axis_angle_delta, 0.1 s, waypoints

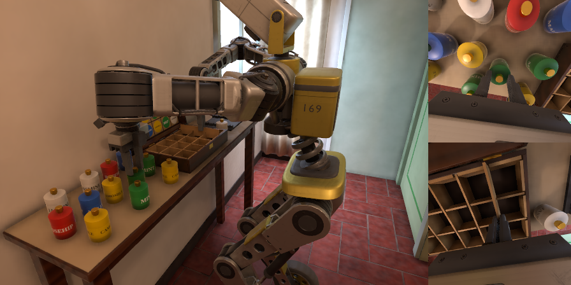R 366 -100 71, 0 0 -100, -1 -100 0, 3. L 379 287 76, 0 0 -100, -1 -100 0, 34. Base. Camera -134 808 436, 41 -83 -39, -90 -43 -3

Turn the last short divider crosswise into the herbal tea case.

right position: 0.0 0.0 -1.0; rotation: 0.05 -1.00 -0.01 0.7; gripper: 0.0
left position: 0.0 0.0 0.1; rotation: 0.09 0.17 0.98 0.6
base: 0.0 0.0 0.0
